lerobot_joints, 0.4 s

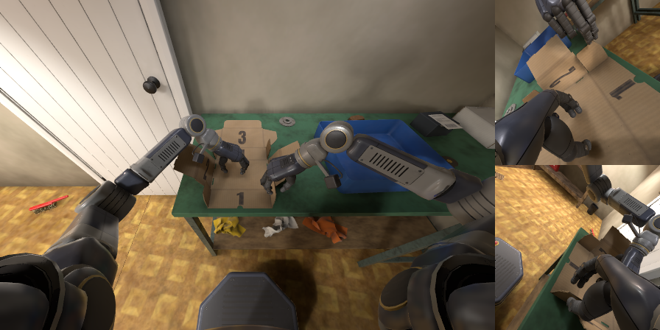R joints 53 81 -86 107 106 -66 -41, 392 -94 96, 0 0 -100, 0 100 0, 24, tips 15 27 124, 23 66 126, 6 66 125, -10 40 66, -21 39 60. L joints 29 62 -67 73 87 -78 -55, 518 54 32, 0 -2 -100, 0 100 -2, 49, tips 15 -15 124, 24 -79 125, 6 -79 125, -10 -40 66, -22 -39 59. Torso joints 496. Base. Head 0 50. Camera 111 0 553, 64 0 -77, 0 -100 0
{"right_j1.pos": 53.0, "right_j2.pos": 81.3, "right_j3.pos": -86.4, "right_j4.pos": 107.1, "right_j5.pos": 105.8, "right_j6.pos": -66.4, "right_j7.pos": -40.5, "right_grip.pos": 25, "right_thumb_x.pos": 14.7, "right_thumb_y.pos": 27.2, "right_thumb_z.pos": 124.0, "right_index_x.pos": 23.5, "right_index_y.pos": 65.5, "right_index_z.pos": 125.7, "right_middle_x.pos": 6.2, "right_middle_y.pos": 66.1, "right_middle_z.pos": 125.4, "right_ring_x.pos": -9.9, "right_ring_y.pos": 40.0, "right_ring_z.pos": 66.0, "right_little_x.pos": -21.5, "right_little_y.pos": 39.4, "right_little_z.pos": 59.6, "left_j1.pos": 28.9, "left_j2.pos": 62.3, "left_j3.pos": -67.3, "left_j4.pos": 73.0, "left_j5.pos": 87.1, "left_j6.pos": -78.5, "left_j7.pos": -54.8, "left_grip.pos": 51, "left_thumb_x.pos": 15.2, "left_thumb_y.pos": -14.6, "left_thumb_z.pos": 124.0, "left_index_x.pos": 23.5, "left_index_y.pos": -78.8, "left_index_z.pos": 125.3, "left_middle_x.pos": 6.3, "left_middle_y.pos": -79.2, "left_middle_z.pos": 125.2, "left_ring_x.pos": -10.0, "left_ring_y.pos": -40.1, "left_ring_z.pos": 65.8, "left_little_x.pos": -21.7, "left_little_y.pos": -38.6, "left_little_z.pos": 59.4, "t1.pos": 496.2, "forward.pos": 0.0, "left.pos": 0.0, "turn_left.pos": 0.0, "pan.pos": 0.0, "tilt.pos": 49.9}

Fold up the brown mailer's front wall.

{"right_j1.pos": 53.4, "right_j2.pos": 78.7, "right_j3.pos": -90.8, "right_j4.pos": 106.3, "right_j5.pos": 103.0, "right_j6.pos": -63.5, "right_j7.pos": -42.7, "right_grip.pos": 9, "right_thumb_x.pos": 14.7, "right_thumb_y.pos": 34.3, "right_thumb_z.pos": 124.5, "right_index_x.pos": 23.5, "right_index_y.pos": 56.0, "right_index_z.pos": 125.8, "right_middle_x.pos": 6.2, "right_middle_y.pos": 58.1, "right_middle_z.pos": 125.3, "right_ring_x.pos": -9.9, "right_ring_y.pos": 40.0, "right_ring_z.pos": 66.0, "right_little_x.pos": -21.3, "right_little_y.pos": 39.5, "right_little_z.pos": 59.7, "left_j1.pos": 29.2, "left_j2.pos": 60.5, "left_j3.pos": -69.6, "left_j4.pos": 71.3, "left_j5.pos": 86.8, "left_j6.pos": -75.8, "left_j7.pos": -57.3, "left_grip.pos": 51, "left_thumb_x.pos": 15.3, "left_thumb_y.pos": -14.4, "left_thumb_z.pos": 124.0, "left_index_x.pos": 23.6, "left_index_y.pos": -79.0, "left_index_z.pos": 125.3, "left_middle_x.pos": 6.3, "left_middle_y.pos": -79.1, "left_middle_z.pos": 125.8, "left_ring_x.pos": -10.0, "left_ring_y.pos": -40.0, "left_ring_z.pos": 65.8, "left_little_x.pos": -21.5, "left_little_y.pos": -38.6, "left_little_z.pos": 59.4, "t1.pos": 495.5, "forward.pos": 0.0, "left.pos": 0.0, "turn_left.pos": 0.0, "pan.pos": 0.0, "tilt.pos": 49.9}
